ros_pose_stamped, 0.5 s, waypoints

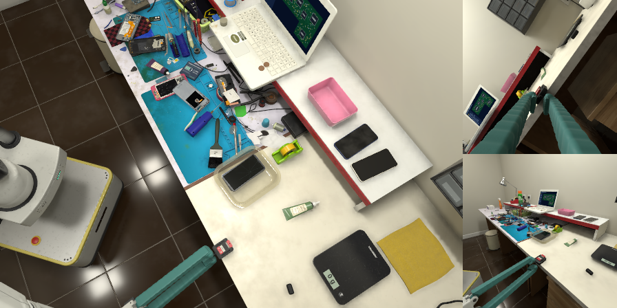R 961 -60 4, 59 81 -6, 33 -31 -89, 18. Camera 1048 -115 1179, -8 35 -93, 96 27 1
pose: {position: {x: 0.9611, y: -0.0602, z: 0.0042}, orientation: {x: -0.726, y: 0.059, z: -0.355, w: 0.585}}
gripper: {position: 0.0176}

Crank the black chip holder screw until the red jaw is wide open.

pose: {position: {x: 0.9616, y: -0.0592, z: 0.0110}, orientation: {x: -0.610, y: 0.325, z: -0.091, w: 0.717}}
